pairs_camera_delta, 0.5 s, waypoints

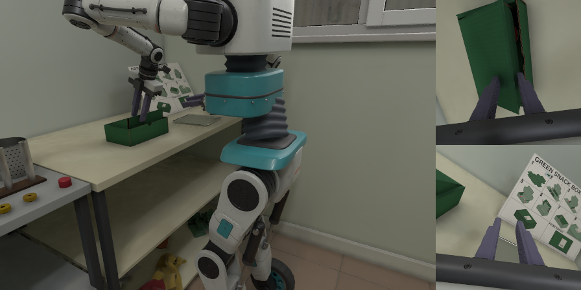R -147 -204 1341, -83 5 55, 39 -66 64, 30. L -313 -116 1124, -32 81 50, 79 52 -33, 35. Base. Camera 1143, -1 -94 -33

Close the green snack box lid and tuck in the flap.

R: position x=+49 y=-31 z=+65 rotation rx=+15.1 ry=+1.0 rz=-15.9 | L: position x=+5 y=+13 z=+2 rotation rx=-10.1 ry=+5.6 rz=-15.4 grip=-1 | base forward=+0 left=+0 turn_left=+0.0
